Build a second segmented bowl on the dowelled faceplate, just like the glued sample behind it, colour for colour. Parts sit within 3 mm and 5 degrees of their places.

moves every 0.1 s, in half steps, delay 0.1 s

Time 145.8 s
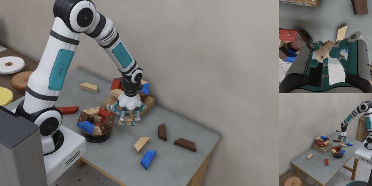C535 R495726517499600505518505402045t500474652i526492608m520528650r482526650l475491608e451586467

R399506479500470503500
R418514485500476503500
R437522490500482503500
R463530498500490503500
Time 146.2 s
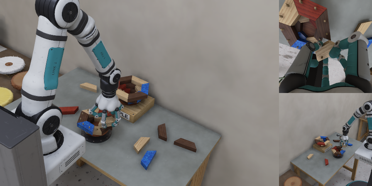C535 R473728513497600504540505408045t500474652i526492608m520528650r482526650l475491608e442582463

R484532502
R498528504
R500520503500500500500
R500510500
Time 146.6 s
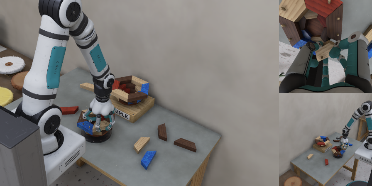C535 R468734514496600504544505410045t500474652i526492608m520528650r482526650l475491608e443584468

hold
hold
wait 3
R503498498
hold
